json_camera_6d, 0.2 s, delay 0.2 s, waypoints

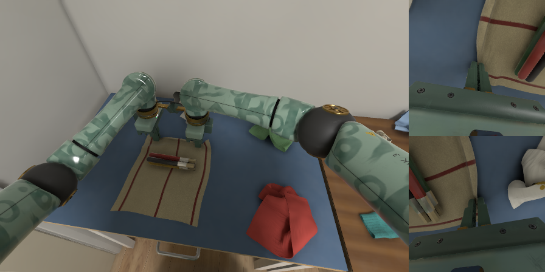R -20 23 634, 0 61 79, 18 -78 60, 6. L -167 2 650, 0 62 79, -16 78 -61, 2. Base. Head 0 52. Camera 1307, 0 -62 -79
{"right": {"position": [-0.020, 0.023, 0.634], "rotation": [-0.984, -0.137, 0.110, 0.176, -0.781, 0.599], "gripper": 0.006}, "left": {"position": [-0.167, 0.002, 0.650], "rotation": [0.987, 0.124, -0.100, -0.160, 0.776, -0.610], "gripper": 0.002}, "base": [0.000, 0.000, 0.000], "head": [0.002, 0.907]}

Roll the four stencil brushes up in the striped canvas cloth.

{"right": {"position": [-0.019, 0.026, 0.634], "rotation": [-0.985, -0.135, 0.109, 0.174, -0.780, 0.601], "gripper": 0.006}, "left": {"position": [-0.168, 0.005, 0.652], "rotation": [0.987, 0.124, -0.098, -0.158, 0.779, -0.607], "gripper": 0.004}, "base": [0.000, 0.000, 0.000], "head": [0.002, 0.908]}
